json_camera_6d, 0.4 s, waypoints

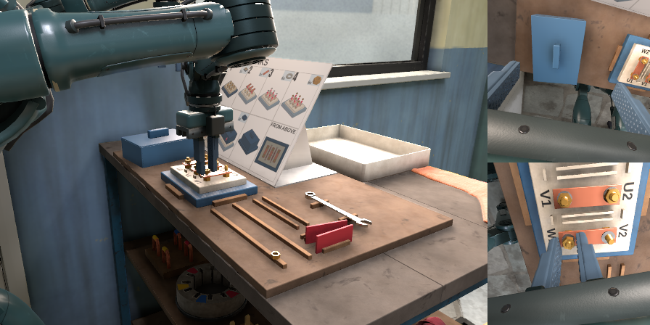R -78 9 864, 0 95 31, 77 -20 61, 19. L -191 -254 1071, 0 95 31, 53 26 -81, 110. Base. Camera 355, 0 -95 -31
{"right": {"position": [-0.078, 0.009, 0.864], "rotation": [-0.642, -0.239, 0.728, 0.766, -0.199, 0.611], "gripper": 0.019}, "left": {"position": [-0.191, -0.254, 1.071], "rotation": [0.848, -0.160, 0.505, 0.530, 0.263, -0.806], "gripper": 0.110}, "base": [0.000, 0.000, 0.000]}

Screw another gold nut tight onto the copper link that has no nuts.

{"right": {"position": [-0.078, 0.009, 0.865], "rotation": [-1.000, -0.003, -0.018, -0.016, -0.306, 0.952], "gripper": 0.019}, "left": {"position": [-0.191, -0.254, 1.071], "rotation": [0.848, -0.160, 0.505, 0.530, 0.264, -0.806], "gripper": 0.110}, "base": [0.000, 0.000, 0.000]}
